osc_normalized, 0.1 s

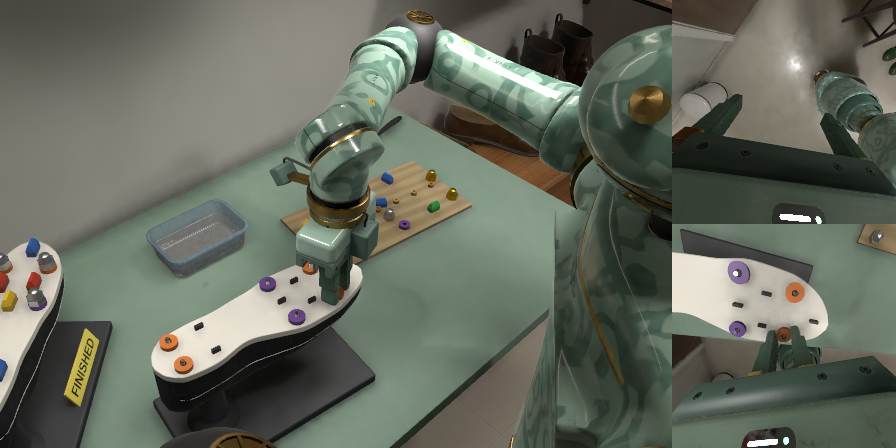R 397 -103 179, 0 0 -100, -25 -97 0, 19. L 202 580 301, 0 0 -100, 0 -100 0, 110. Base. Camera 273 466 787, 16 -74 -66, -97 -23 2

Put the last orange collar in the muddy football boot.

[0.000, 0.000, 0.000, 0.000, 0.000, 0.000, 1.00, 0.000, 0.000, 0.000, 0.000, 0.000, 0.000, -1.00, 0.000, 0.000, 0.000]
